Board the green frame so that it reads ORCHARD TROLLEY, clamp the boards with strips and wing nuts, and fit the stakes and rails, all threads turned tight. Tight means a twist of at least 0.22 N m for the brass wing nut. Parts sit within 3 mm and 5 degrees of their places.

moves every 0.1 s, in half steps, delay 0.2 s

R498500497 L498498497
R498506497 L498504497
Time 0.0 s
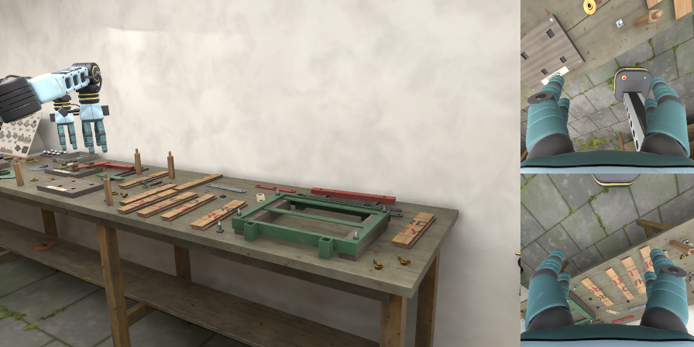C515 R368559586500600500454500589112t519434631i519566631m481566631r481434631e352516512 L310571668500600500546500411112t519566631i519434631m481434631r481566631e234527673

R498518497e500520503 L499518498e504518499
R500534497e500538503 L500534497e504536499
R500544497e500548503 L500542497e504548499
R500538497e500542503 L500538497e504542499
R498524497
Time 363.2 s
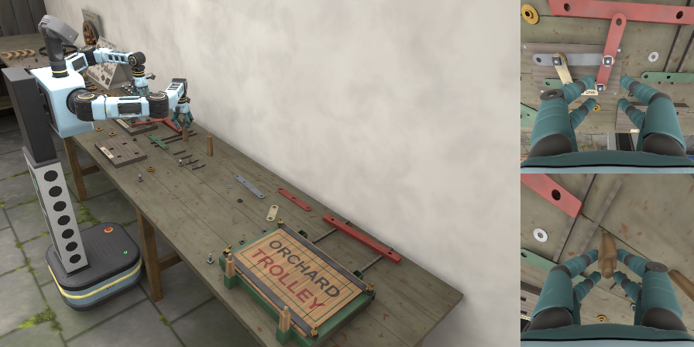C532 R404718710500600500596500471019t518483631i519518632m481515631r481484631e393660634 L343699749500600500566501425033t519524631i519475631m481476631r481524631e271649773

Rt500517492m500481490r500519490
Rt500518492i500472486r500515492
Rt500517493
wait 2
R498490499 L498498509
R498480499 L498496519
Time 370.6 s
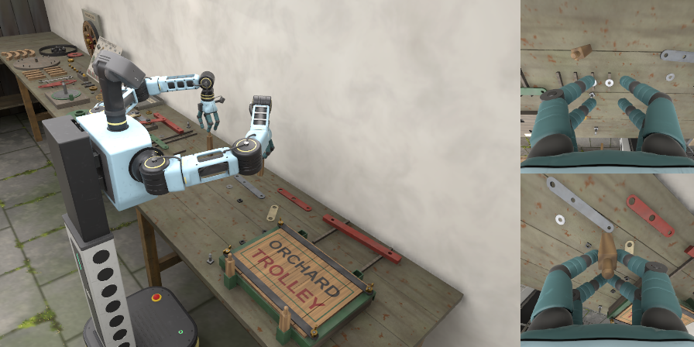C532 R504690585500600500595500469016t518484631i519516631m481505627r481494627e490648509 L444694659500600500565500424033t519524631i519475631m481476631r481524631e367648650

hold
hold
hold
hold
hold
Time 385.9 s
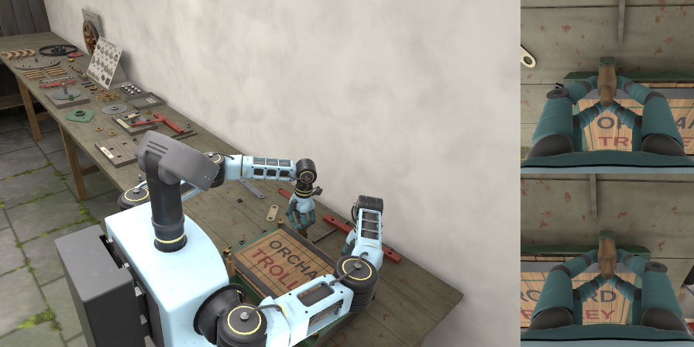C532 R578717464500600499565499424016t518484631i519516631m481505627r481494627e551659393 L538717512499600500562501422016t519516630i519484631m481495627r481506627e462658505

Rt500499500i500501500m500501500r500499500 Lt500501500i500499500m500499500r500501500
Rt500497500i500503500m500503500r500497500 Lt500503500i500497500m500497500r500503500
Rt500495500i500505500m500505500r500495500 L498502496t500505500i500495500m500495500r500505500
Rt500492500i500508500m500513502r500488502 Lt500508500i500492500m500488502r500512502
Rt500495500i500506500m500514503r500487503 Lt500505501i500494500m500487503r500513503
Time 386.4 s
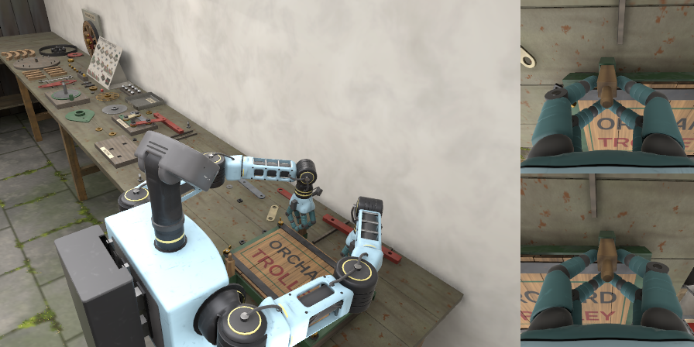C532 R578718464500600499565499424023t518480631i519519631m481508628r481491628e551660393 L538718512499600500562501422022t519519630i519481631m481492627r481509627e462658505

Ri500503500m500512503r500489503 L497498498i500497500m500488503r500512503
Rr500493502 Lm500492502
Rm500504501r500495501 Lr500505501
hold
hold
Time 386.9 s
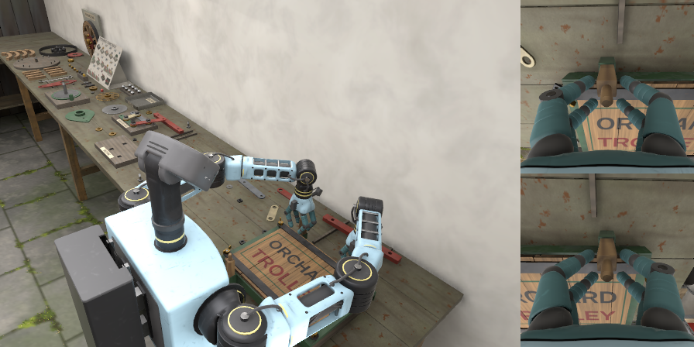C532 R578718464500600499565499424033t518475631i519525631m481523631r481477631e551660393 L538718512499600500562501422033t519525631i519475631m481477630r481523631e462658505

R497488498m500501500 L497488498
R497474498 L497476498
R497452498 L498456499
R498436496 L498440499
R498422496 L498426499
R498418496500504500500t500498500i500502500m500502500r500498500 L497422498500498500500t500502500i500498500m500497500r500502500
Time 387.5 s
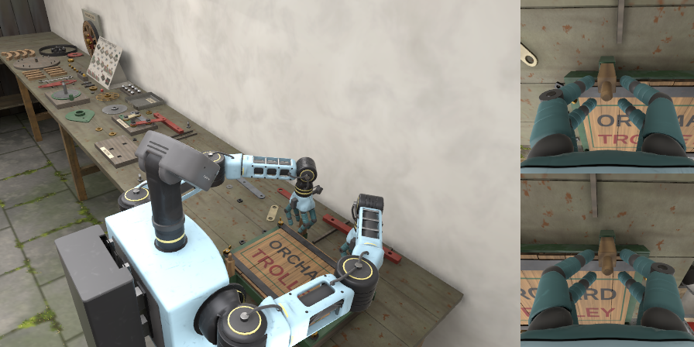C532 R578711464500600499565499424033t518475631i519525631m481524631r481476631e551657392 L538712512499600500562501422033t519524631i519475631m481476631r481524631e462656505

R494432495503524500500 L494430495500482500500
R488452493506548499500m500502500 L491446493500464497500
R486474489508572499500 L489468491500440497500
R486488489508586499500 L489482491501422496500
R486498489510594500500 L488494493501410496500
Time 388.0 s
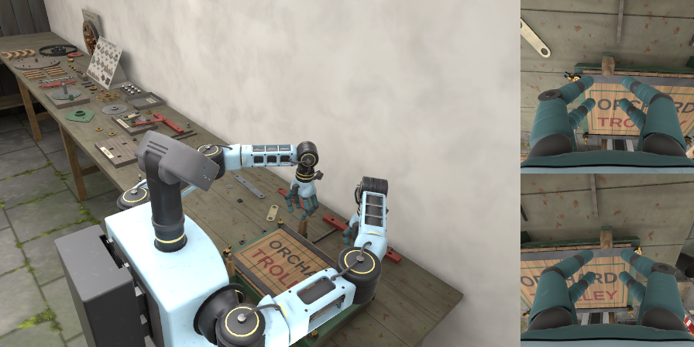C532 R577699464500600501552501414036t518474631i519526631m481526631r481474631e552651390 L537700512500600500572500430036t519526631i519474631m481474631r481526631e460650506

R486500489511598499500 L486498492499406494500
R483502489511600499500 L486502492499404494500
R481502488511600499500 L486502492499404494500
R483502489510594500500 L486502492499404494500e487492507
R486502489510586500500 L486502492499406494500e487494507
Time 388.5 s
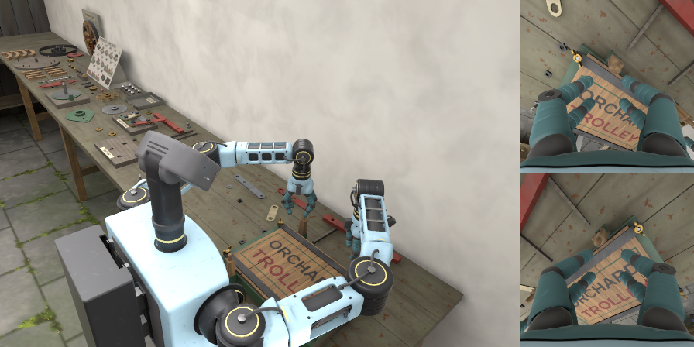C532 R575698462505600507486508401037t518473631i519526631m481526631r481474631e556652382 L535698510503600501599497488037t519526631i519474631m481474631r481526631e456650509

R486502492507574501500 L487502490499410494500
R489502494507560501500 L487500490500418497500
R491502495504542501500 L489502491500432497500
R495500496503528500500 L491500495500446497500
L494500495500462497500
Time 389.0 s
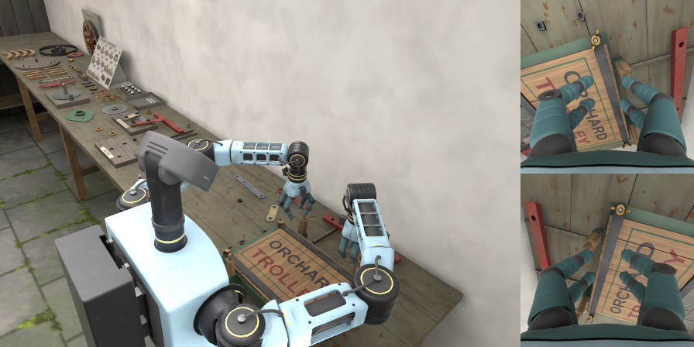C532 R572699461510599510435514425037t518473631i519526631m481526631r481474631e557652379 L533699509505600504586493551037t519526631i519474631m481474631r481526631e453649510

L495500496498474499500
R497500498500502500500 L497500498500486500500
hold
hold
hold
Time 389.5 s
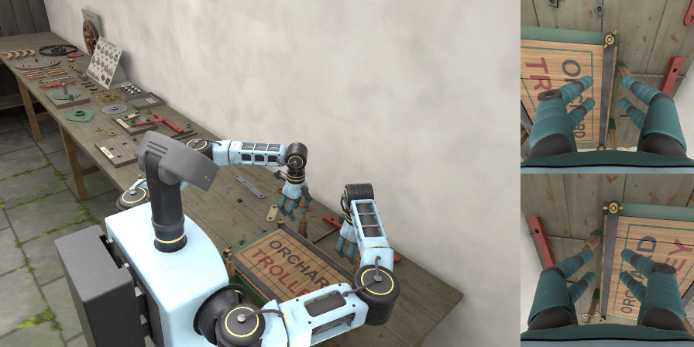C532 R572699460511599510429514431037t518473631i519526631m481526631r481474631e557652379 L532699508505600505572493569037t519526631i519474631m481474631r481526631e452649511

hold
B505500501
B514500502
L500500500 B525500503
B534501504
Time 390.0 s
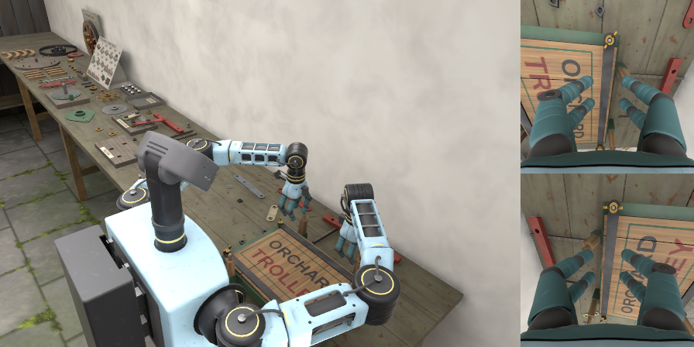C532 R574699462511599510429515431037t518473631i519526631m481526631r481474631e559652381 L534699510506600506571492570037t519526631i519474631m481474631r481526631e454649512

B541501505
L500500500 B546501506
B549500507
B549500507
B547500506
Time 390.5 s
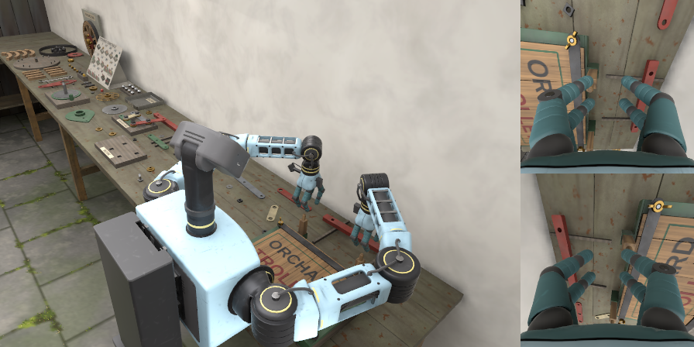C532 R589699479510599510430514430037t518473631i519526631m481526631r481474631e576652397 L548699526505600505570493571037t519526631i519474631m481474631r481526631e469649526

B543501506
B536501505
R495496496 B528501504
B519500502
B509500501
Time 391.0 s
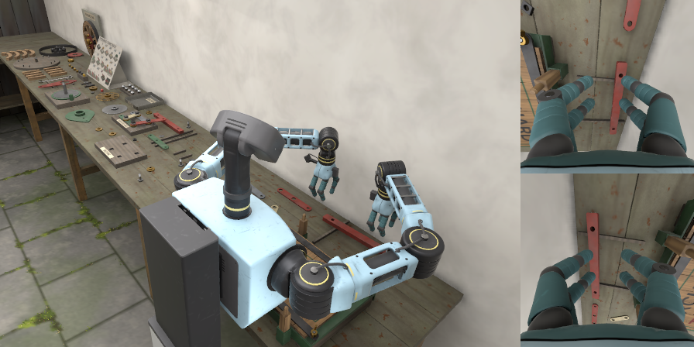C532 R604700495510599510432514428037t518473631i519526631m481526631r481474631e593652412 L563700541505600505569493572037t519526631i519474631m481474631r481526631e482649540

hold
hold
hold
hold
hold
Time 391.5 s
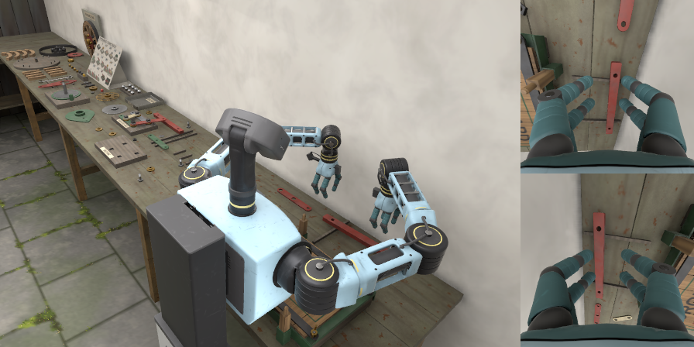C532 R605699496510599510432514428037t518473631i519526631m481526631r481474631e595652414 L563699542505600506568492573037t519526631i519474631m481474631r481526631e484649541

hold
hold
hold
R499506494 L500506497
R502514494 L504514495
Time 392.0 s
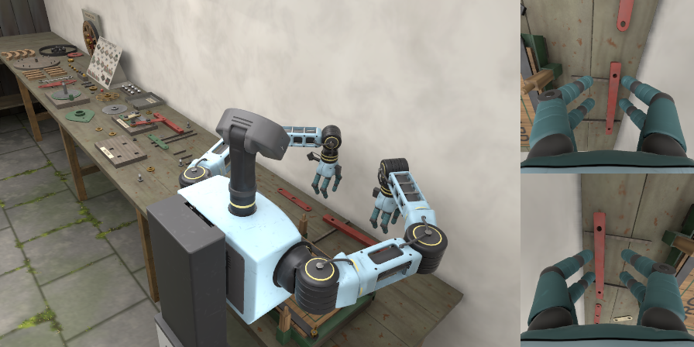C532 R606699496510599510432514428037t518473631i519526631m481526631r481474631e595652414 L564699542505600506568493573037t519526631i519474631m481474631r481526631e484649541

R506532489500502500500 L511532493500502500500
R508546483500504500500 L516544490500504500500
R510558477 L520558488500506500500
R512564474502504501500 L522564484
R511560476502504501500 L519560485501504498500
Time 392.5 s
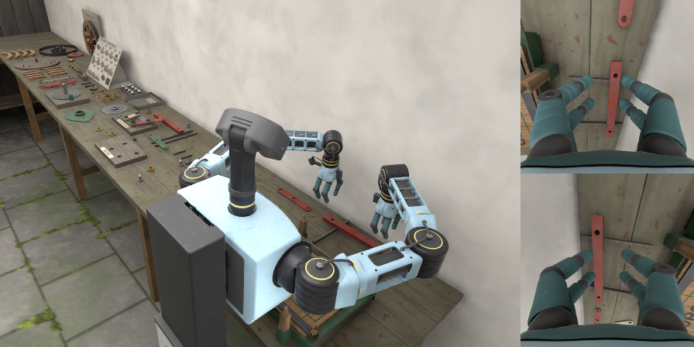C532 R607706494510599510431514429037t518473631i519526631m481526631r481474631e596655412 L566706541505600505570493571037t519526631i519474631m481474631r481526631e487652540

R509552479500504500500 L515552487501504498500
R505536487 L510536490
R502524491501502498500 L508524493
hold
hold
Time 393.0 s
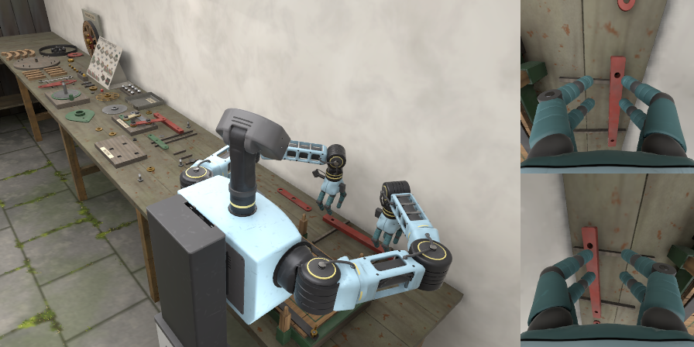C532 R609717490510599510429514431037t518473631i519526631m481526631r481474631e597660408 L570717539505600505572493569037t519526631i519474631m481474631r481526631e490657538

R500500497
hold
hold
hold
R497498498
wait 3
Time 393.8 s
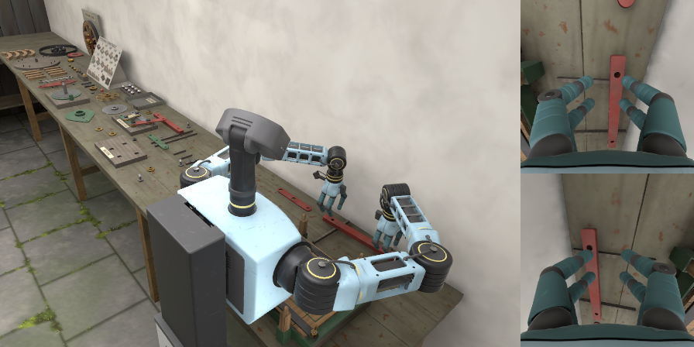C532 R609717490511599510429515431037t518473631i519526631m481526631r481474631e597660408 L570717539505600505572492569037t519526631i519474631m481474631r481526631e491657538

R499504507498500503500m500501500r500499500 L504506498499500502500t500501500r500501500
R504512518496500505500 L512514497498500503500
R509528540491502508500 L528530497495502503500
R514540557489502511500 L541544496494502505500
R515546565487502513500 L546550496492500507500
R513544561489502511500 L541548496494500505500
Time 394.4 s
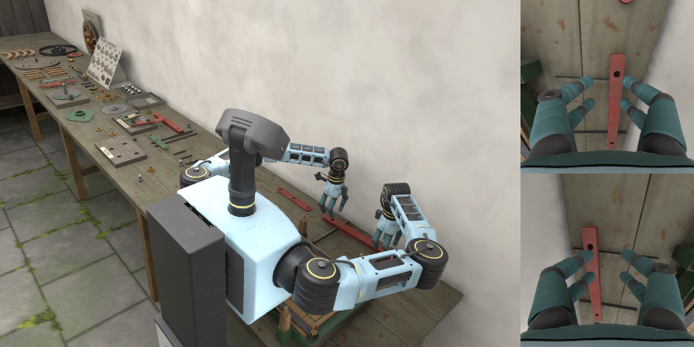C532 R611721495506600506428508431037t518473631i519526631m481527631r481473631e594662417 L574721538503600503572496569038t519527631i519474631m481474631r481527631e496659535

R507540543491500508500 L528542497496500505500
R502538527 L514536495
R499536512 L504534495
R498536503 L501534496501500498500
R498532499 L500528497
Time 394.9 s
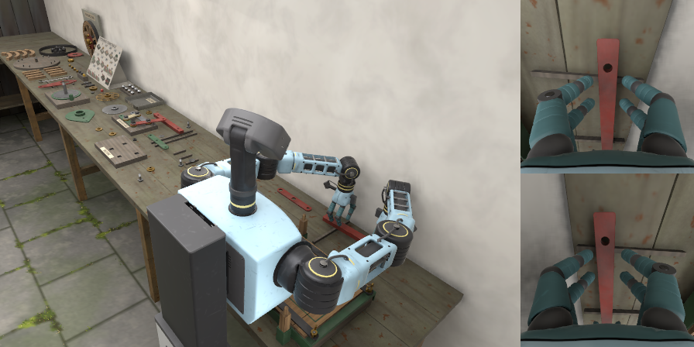C532 R613729504499600500428499431037t518473631i519526631m481527631r481473631e581666435 L580730538499600499572501569038t519527631i519474631m481473631r481527631e505665526

R498524499 L498522499
R498514496
hold
L497500498
hold
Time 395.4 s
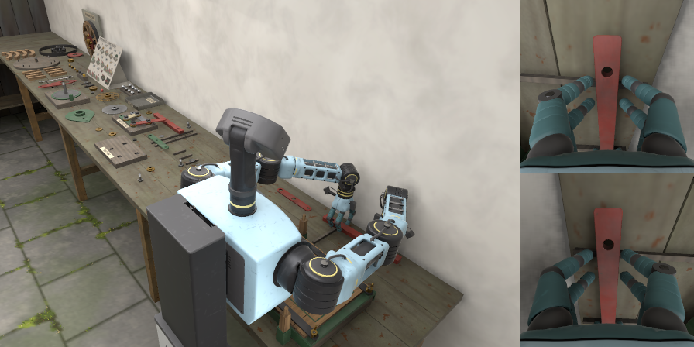C532 R613735505500600500428500431037t518473631i519526631m481527631r481473631e580668436 L581735538500600500572500569038t519527631i519474631m481473631r481527631e506667525

hold
Rt500511500i500489500m500488500r500511500 Lt500488500i500511500m500511500r500489500
Rt500504499i500493498m500493498r500507498 Lt500495499i500506499m500506499r500494499
Rt500504500i500496500m500496500r500504500 Lt500496499i500503500m500503500r500497500
Rt500503499i500496499m500496499r500503499 Lt500496499i500505499m500504499r500496499
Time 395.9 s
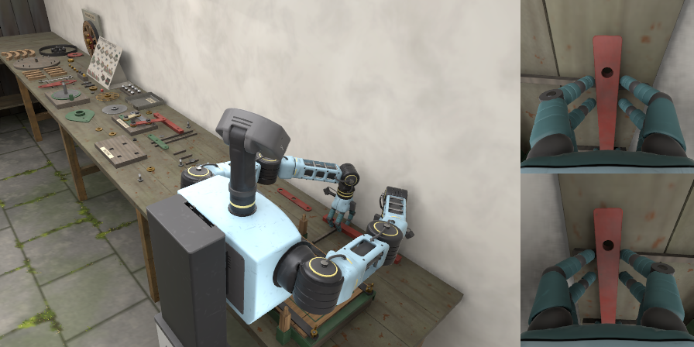C532 R613735505500600500428500431027t518479631i519522631m481522631r481479631e580668436 L581735538500600500572500569027t519521631i519478631m481478631r481522631e506667525

Rt500510497i500487496m500487496r500513496 Lt500489497i500515495m500514496r500485496
Rt500516494i500477491m500477491r500523491 Lt500483494i500524490m500523491r500476491
Rt500518493i500473488m500473488r500526489 Lt500482493i500527488m500525489r500475489
Li500526489
Lt500484494
Lr500477490
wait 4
R495498494
L495496496
hold
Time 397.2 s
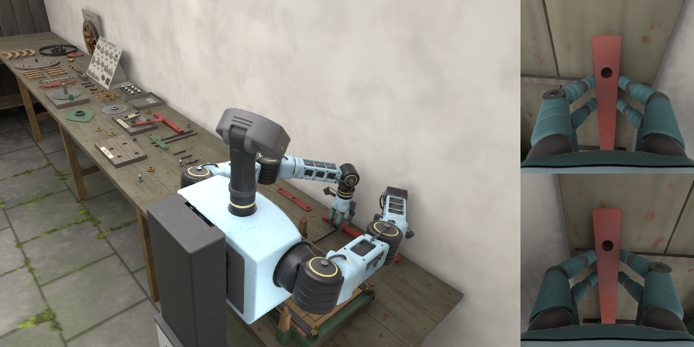C532 R613735505500600500428500431023t518481630i519520631m481520631r481481630e580668436 L581735538500600500572500569024t519519630i519479631m481480630r481520630e506667525

hold
L496498499
hold
hold
R498488496 L497490498
R498478496 L497480498
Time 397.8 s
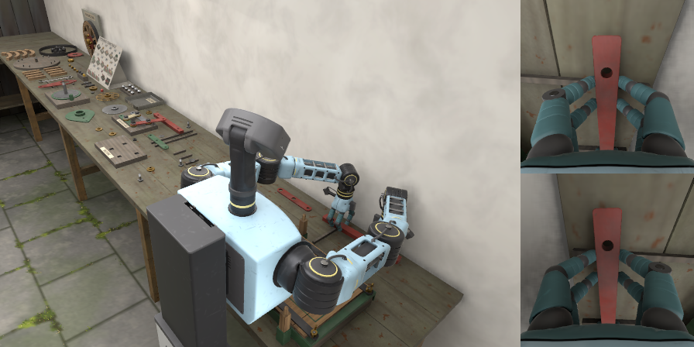C532 R613735505500600500428500431023t518481630i519520631m481520631r481481630e580668435 L580735538500600500572500569024t519519630i519479631m481480630r481520630e505667525

R498466496 L497466498
R497456495 L496454499
R497436495 L496434499
R498414496 L497414498
R497390495 L497392498
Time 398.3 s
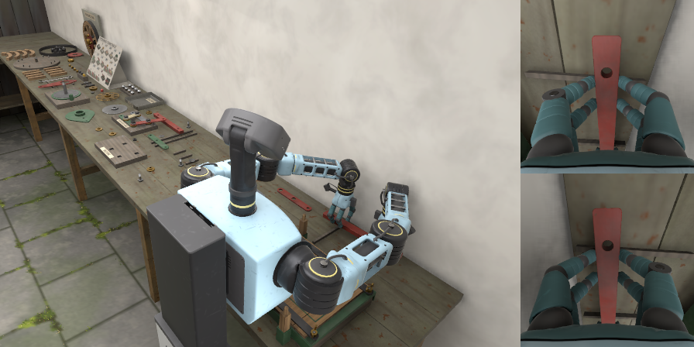C532 R613728505500600500428500431023t518481630i519520631m481520631r481481630e582665434 L581728538500600500572500569024t519519630i519479631m481480630r481520630e505663527

R495374494 L495376496
R485368486 L484368488
R471374472499502502500 L471372475
R445396450499504502500 L449396455499504502500
R423424427499508502500 L430424437499508502500
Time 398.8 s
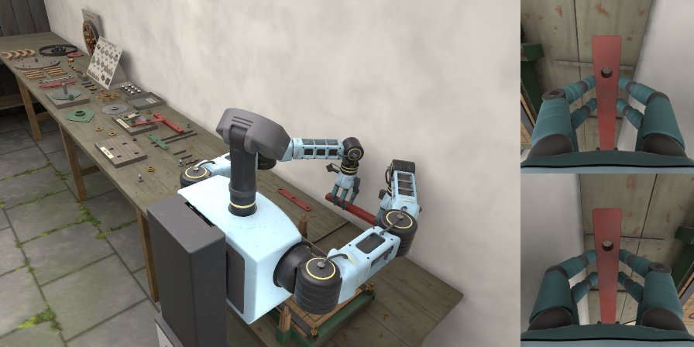C532 R610701502500600500427500431023t518481630i519520631m481520631r481481630e586654430 L578701535500600500572500569024t519519630i519479631m481480630r481520630e502652530

R408458416499508502500 L417458428499508502500
R408484413499508502500 L417482428500508500500
R419500424499508502500 L426498435499506502500
R434504438 L439504448499506502500
R453504456 L456506463
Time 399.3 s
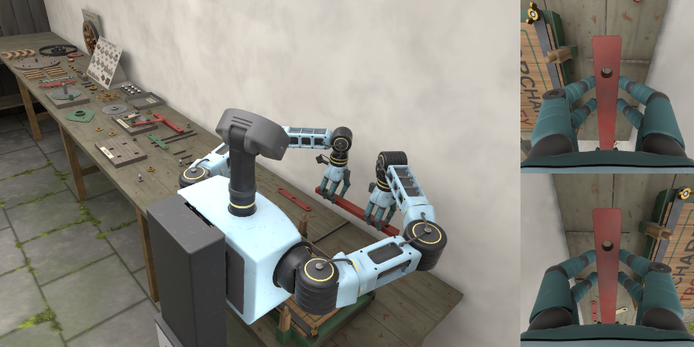C532 R594694488501600501424501435023t518481630i519520631m481520631r481481630e595651412 L564694523501600501576499565024t519519630i519479631m481480630r481520630e489648539

R469504471498502503500 L471504475
R484502482 L483502486
R492502491499502502500
L494502498499500502500
hold
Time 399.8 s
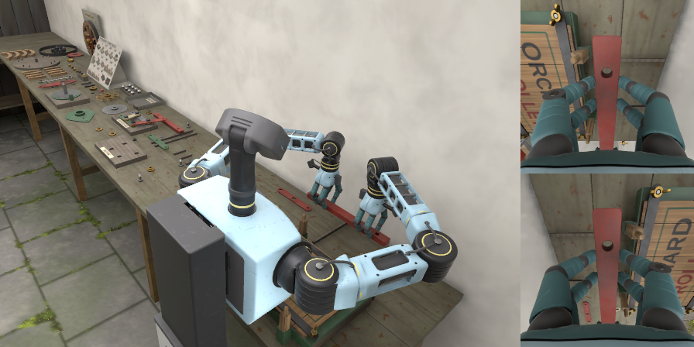C532 R588695482500600500423500437023t518481630i519520631m481520631r481481630e597651407 L558695518500600500577500564024t519519630i519479631m481480630r481520630e485648540

hold
L498500499
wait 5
R492502491 L489502494
R481506482 L480506487
R462510470 L463510473
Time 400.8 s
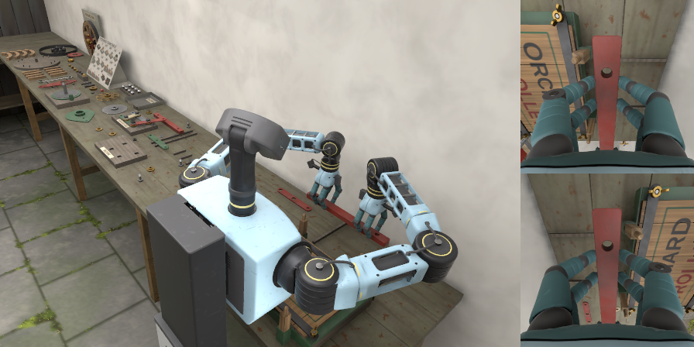C532 R588695482500600500423500437023t518481630i519520631m481520631r481481630e597652407 L558695517500600500577500564024t519519630i519479631m481480630r481520630e485648541

R450514461 L450514463
R446518458 L447518461t500485495i500526488m500525489
R453520463 L453520466e477504510
R467524474 L466524476499502502500e485504506
R481526482 L478526486
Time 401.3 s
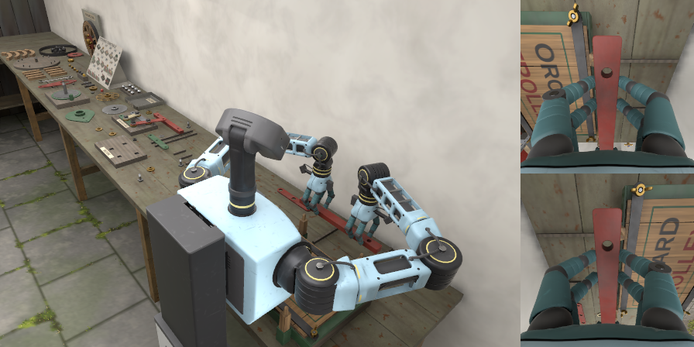C532 R579698476500600501422501437023t518481630i519520631m481520631r481481630e598653402 L549698511500600500577500564024t519520630i519480631m481480630r481520630e480649543

R490526490 L488526493
R495522494t500516495 L494522498
R498516496 L496516499
R498512496 L497512500
R500512497 L497510500
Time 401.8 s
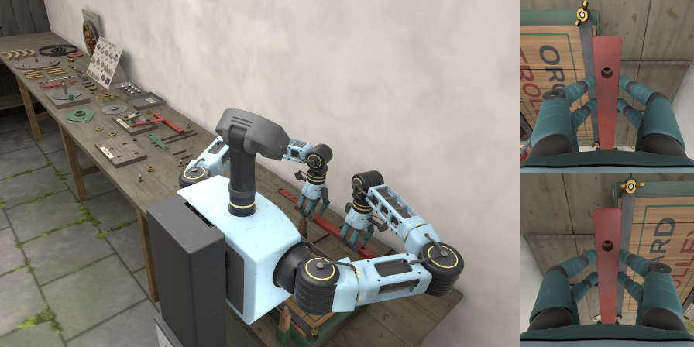C532 R576702474500600500422500437023t518481631i519520631m481520631r481481630e599655401 L547702509500600500578500563024t519520630i519480631m481480630r481520630e479651544

R500512497 L497512500
R500516497 L497516500
R500520497 L496520499
R498522499 L496522499
R498522499 L497524500
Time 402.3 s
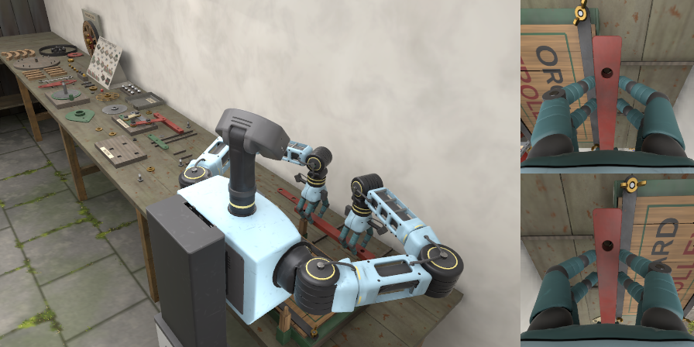C532 R576705474500600500422500437023t518481631i519520631m481520631r481481630e599656401 L547705509500600500578500563024t519520630i519480631m481480630r481520630e479652544

R500520497 L497522500
R500518497t500512496i500479492m500480492r500519493 L498520499t500488497i500520493m500519493r500482493
R500514497t500504499i500493498m500493498r500506498 Lt500496499i500507498m500507498r500494498
Rt500499500i500501500m500501500r500499500 Lt500501500i500499500m500499500r500501500
Rt500497500i500503500m500503500r500497500 Lt500503500i500497500m500497500r500503500
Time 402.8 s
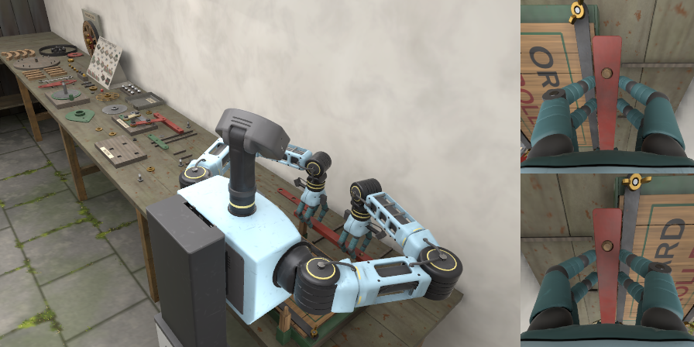C532 R576709474500600500422500437024t518480631i519520631m481521631r481480631e599658400 L547709509500600500578501563025t519520631i519479631m481479630r481520631e479653544

Rt500495500i500505500m500505500r500495500 Lt500504500i500495500m500495500r500504500
R498502499t500494500i500505500m500506500r500494500
Rm500504500r500496500 Lt500503500i500498500m500498500r500503500
Rt500498500 Lt500502500i500499500m500499500
Lt500502500i500499500m500499500r500502500
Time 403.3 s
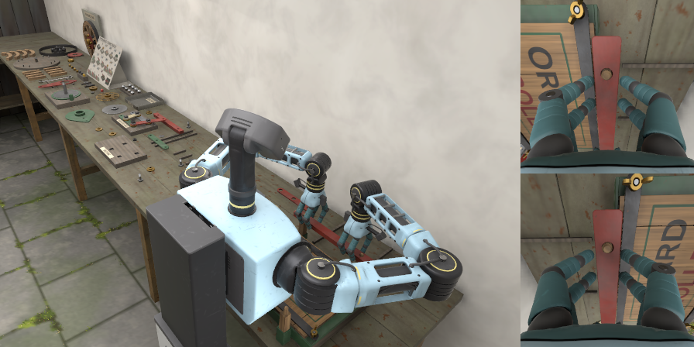C532 R577709474500600500422500437037t518473631i519526631m481527631r481474631e599658400 L547709509500600500578501563034t519525631i519474631m481474631r481525631e479654544

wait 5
L498500499
R499500502 L500500500
hold
hold
hold
hold
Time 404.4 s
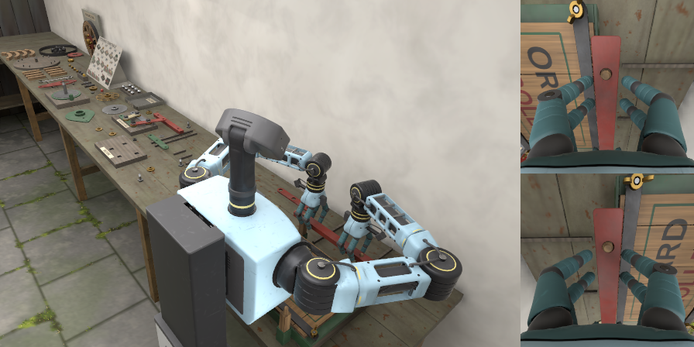C532 R577710474500600500422500437038t518473631i519527631m481527631r481473631e599658401 L547710509500600499578501563037t519527631i519473631m481474631r481527631e479654544

R498488499 L498490499
R498474499 L498480499
R498456499 L498462499
R502442501t500501500i500498500m500499500r500501500 L499448502t500499500i500501500m500501500r500499500
R520446520498502499500i500499500r500500501 L504444518t499500500i500500501m500500501r500500501
R541458545r500500501 L508450542t499500500i500500501
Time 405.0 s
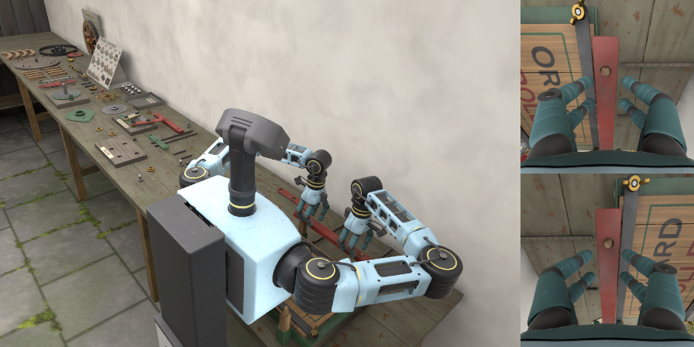C532 R577702474500600500422500437037t518473631i519527631m481527631r481473631e599656401 L547703510500600500578500563037t519526631i519474631m481474631r481526631e479652544

R561478568497502498500r500499500 L518468575498500499500t500501500i500499500
R569492577r500500499 L524484602500500497500t501500500i500500499
R565502573498500496500 L527498618498500496500
R556504561499500494500 L526506619498500496500
R541502542499500494500 L523526604
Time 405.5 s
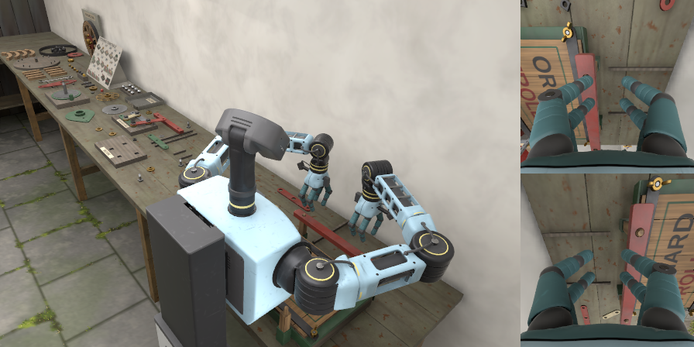C532 R590699488500600497422499438036t518474631i519526631m481527631r481473631e596653412 L552698528501600498578501563037t519527631i519473631m481474632r481527632e477650544

R527502527 L517546582500500497500
L511560551
R506500505 L506560528
L503548510
L499532502
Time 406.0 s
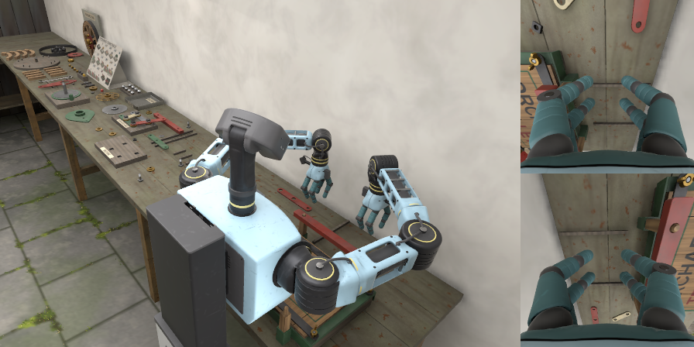C532 R594699493502600497422500438036t518474631i519526631m481527631r481473631e593653418 L555708542502600497578501563037t519527631i519474631m481474632r481527632e477654544

L498516499
hold
L500502497
hold
hold
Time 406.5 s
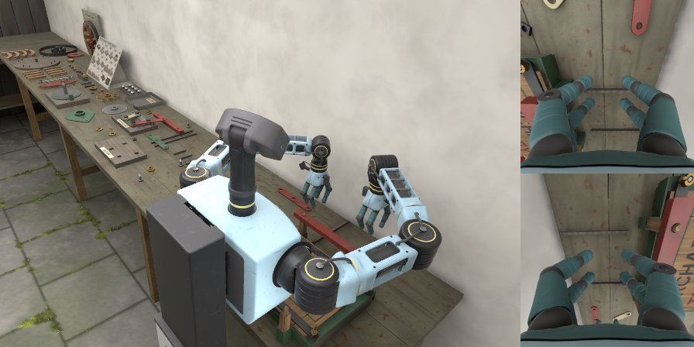C532 R594699493502600497422500438036t518474631i519526631m481527631r481473631e593653418 L555711542502600497578500563037t519527631i519474631m481474632r481527632e477656544

hold
B500501500
B498506500
B497513500
L494498501 B495520500
B493526500
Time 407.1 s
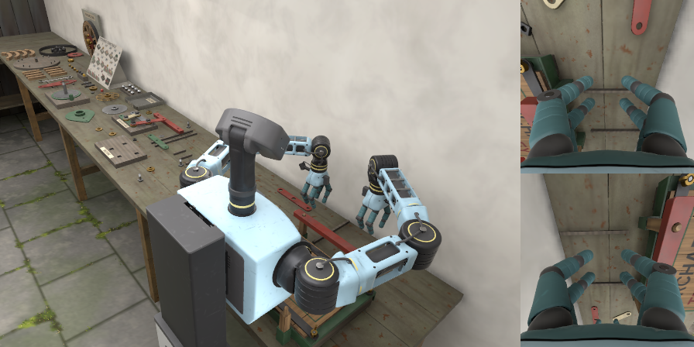C532 R594699493502600497422500438036t518474631i519526631m481527631r481473631e591653419 L555711542502600497578500563037t519527631i519474631m481474632r481527632e475656546

B491532500
B490538499
B489544499
B488549500
B487554500
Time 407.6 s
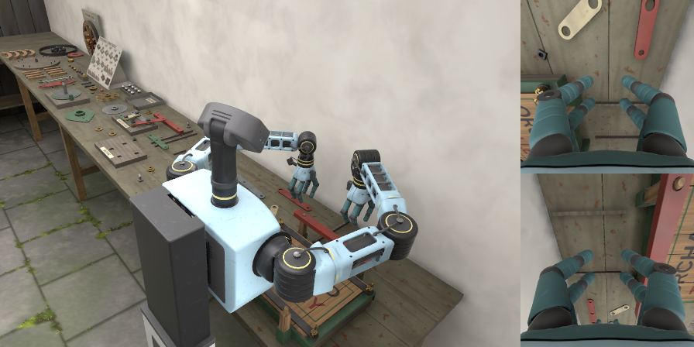C532 R580699503502600497422500438036t518474631i519526631m481527631r481473631e576653430 L541711552502600497578500563037t519527631i519474631m481474632r481527632e460656557

B485558500
B484561499
B484564499
B483567499
B482569500
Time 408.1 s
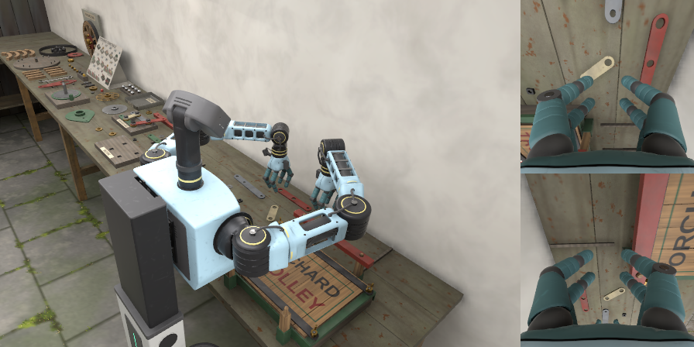C532 R554699522502600497422500438036t518474631i519526631m481527631r481473631e550653449 L515711570502600497578500563037t519527631i519474631m481474632r481527632e434656576

B482570500
B483570500
B482570499
B482569499
B483567499
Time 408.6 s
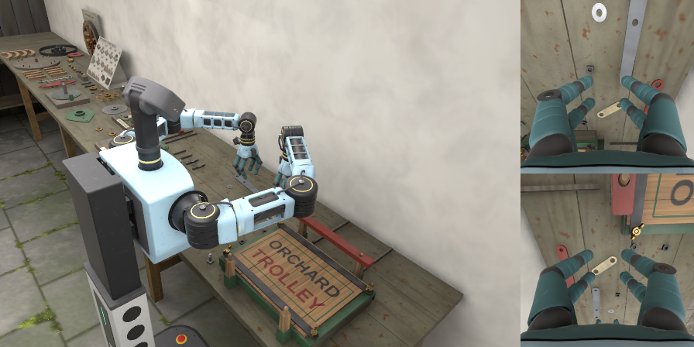C532 R523699544502600497421500438036t518474631i519526631m481527631r481473631e519653471 L485711593502600497578500563037t519527631i519474631m481474632r481527632e403656598

B484565500
B484562500
B485559500
B486555499
B487551499
